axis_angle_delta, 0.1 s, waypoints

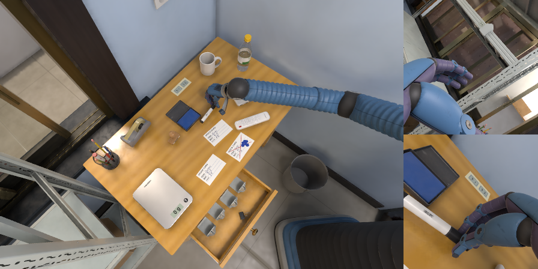R 630 -747 805, -1 -2 -100, 72 -69 1, 17, tips 14 26 145, 23 57 143, 6 58 142, -10 52 137. L 723 55 1136, 36 -92 17, -93 -36 4, 116, tips 15 27 139, 23 -111 142, 6 -111 142, -11 -111 137. Camera 698 -185 1788, 1 -38 -92, -100 8 -4

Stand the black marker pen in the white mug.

right position: 0.3 -1.0 5.2; rotation: -0.81 0.55 0.21 4.7; gripper: 0.3; thumb: 0.2 1.6 0.0; index: -0.2 -1.1 -0.4; middle: 0.0 -0.6 -0.2; ring: 0.0 0.0 0.0
left position: 0.0 0.1 0.0; rotation: -0.74 -0.67 -0.05 0.1
